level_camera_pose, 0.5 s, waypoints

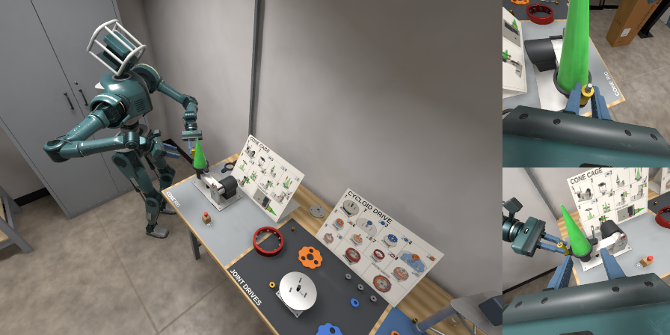R -335 789 958, 73 58 37, 45 0 -89, 53. L -278 888 1086, 16 61 -77, -98 0 -20, 19. Base. Camera 1088, 3 67 74, 100 -5 0
R416697490573558537545500411053 L430722522516561423402500480019 B500500500

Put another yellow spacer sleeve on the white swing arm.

R416697490573557536545500410053 L430723522516562423402500480029
